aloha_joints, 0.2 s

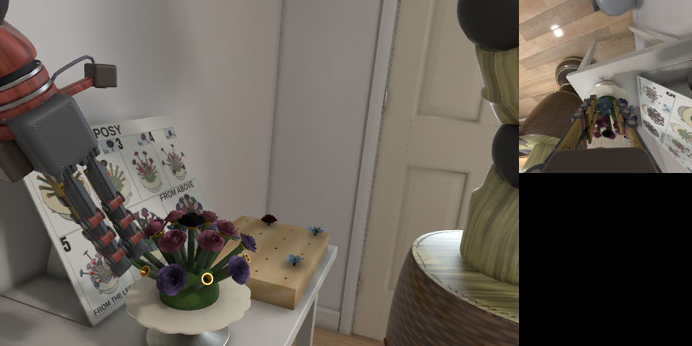R joints -30 34 14 72 -13 85 -28, 575 238 188, -25 -40 -88, 87 -49 -2, 34. Torso joints 133. Base. Camera 368 641 390, 11 -96 -25, -99 -14 7
[-0.516, 0.597, 0.238, 1.258, -0.229, 1.481, -0.481, 0.26, 0.133, 0.000, 0.000, 0.000]

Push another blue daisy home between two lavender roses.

[-0.509, 0.584, 0.249, 1.280, -0.230, 1.460, -0.482, 0.24, 0.133, 0.000, 0.000, 0.000]
